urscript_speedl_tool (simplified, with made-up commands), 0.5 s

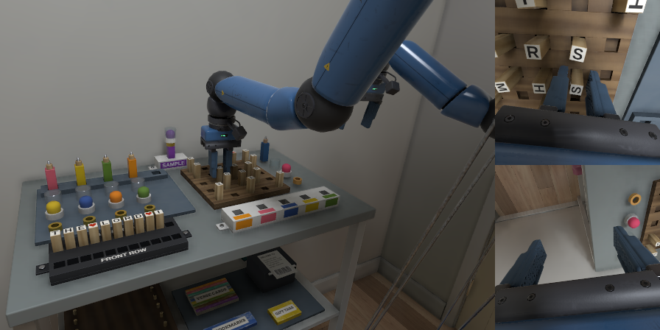R 310 227 907, -13 98 12, -87 -6 -50, 94. L -52 358 820, 0 100 0, -92 0 -39, 27. Base. Camera 1255, 2 38 93, 100 -6 0

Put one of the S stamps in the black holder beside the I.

right: speedl(in_tool([0.000, 0.000, 0.000, 0.00, 0.00, 0.00]), a=5)
right: rq_move(0)
left: speedl(in_tool([0.000, -0.001, -0.005, 0.00, 0.00, 0.00]), a=5)
left: rq_move(254)
set_base([0.000, 0.000, 0.000])
